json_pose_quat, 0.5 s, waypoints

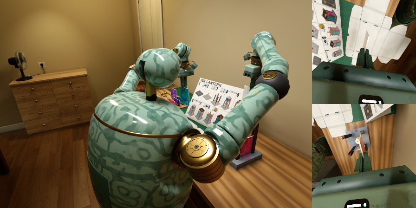R 596 -93 347, 1 8 -100, 98 -18 0, 2. L 501 258 298, -2 -8 -100, -98 20 0, 2. Base. Camera -246 -526 660, 53 76 -39, 81 -59 -6
{"right": {"position": [0.596, -0.093, 0.347], "rotation": [0.028, -0.769, -0.638, -0.030], "gripper": 0.002}, "left": {"position": [0.501, 0.258, 0.298], "rotation": [0.033, 0.633, -0.773, 0.025], "gripper": 0.002}, "base": [0.000, 0.000, 0.000]}

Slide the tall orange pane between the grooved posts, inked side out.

{"right": {"position": [0.598, -0.093, 0.299], "rotation": [0.027, -0.769, -0.638, -0.030], "gripper": 0.000}, "left": {"position": [0.500, 0.259, 0.298], "rotation": [0.033, 0.633, -0.773, 0.026], "gripper": 0.000}}
